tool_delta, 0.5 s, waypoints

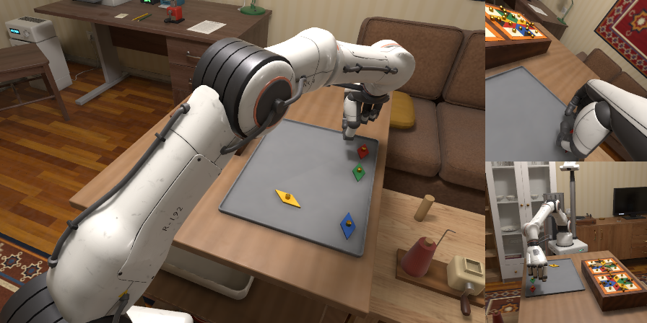R 309 522 773, 0 100 -1, 22 1 98, 4, tips 25 48 154, 25 86 157, 9 62 105, -14 57 94, -31 56 84. Base. Camera 578, 2 63 77, 100 -3 0

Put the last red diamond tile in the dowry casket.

R439496529500499493499t500500500i500499500m500500500r500500500l500500500 B500500500
